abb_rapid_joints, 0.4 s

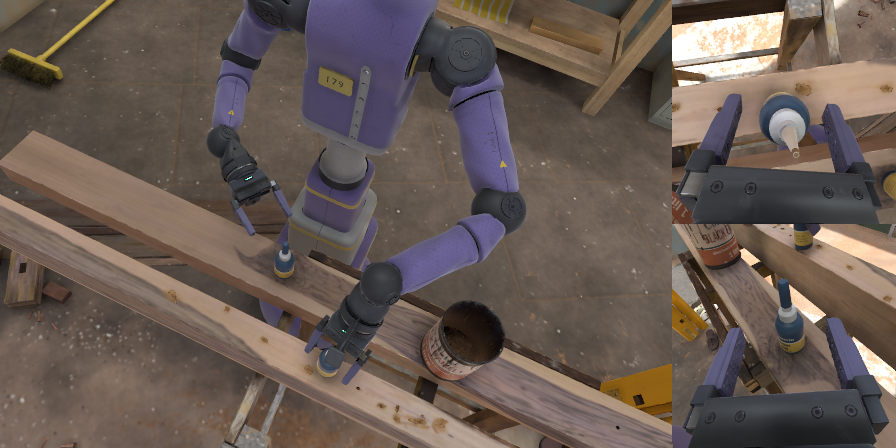R joints -15 29 -14 116 -89 36 -73, 292 -46 989, 52 83 -21, 85 -53 0, 68. L joints 59 43 -71 85 -131 54 32, 476 165 975, 53 -13 -84, -25 -97 0, 68. Torso joints 479. Camera 693 169 1760, -50 -11 -86, -41 91 12
T_ROB_R: MoveAbsJ [-15.5,28.7,-13.5,116.1,-89.0,36.5,-72.7], vmax, fine, tool0;
T_ROB_R: g_MoveTo 68.0;
T_ROB_L: MoveAbsJ [58.6,43.2,-71.0,85.3,-130.6,53.6,31.7], vmax, fine, tool0;
T_ROB_L: g_MoveTo 68.0;
Set_torso [479.0];

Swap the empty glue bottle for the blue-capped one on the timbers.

T_ROB_L: MoveAbsJ [58.7,43.1,-71.0,85.1,-130.4,53.7,31.5], vmax, fine, tool0;
T_ROB_L: g_MoveTo 31.1;
